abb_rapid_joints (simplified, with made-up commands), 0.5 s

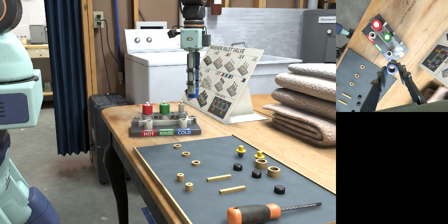R joints 1 50 40 84 145 -58 84, 554 235 920, 1 0 -100, 60 80 1, 34. Torso joints 374. Camera 160 -765 1112, 28 93 -25, 96 -29 0
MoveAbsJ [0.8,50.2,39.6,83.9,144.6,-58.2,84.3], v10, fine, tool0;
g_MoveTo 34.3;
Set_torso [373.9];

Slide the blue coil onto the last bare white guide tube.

MoveAbsJ [-6.1,52.3,38.9,81.6,144.0,-58.0,122.5], v150, fine, tool0;
g_MoveTo 31.0;
Set_torso [374.8];
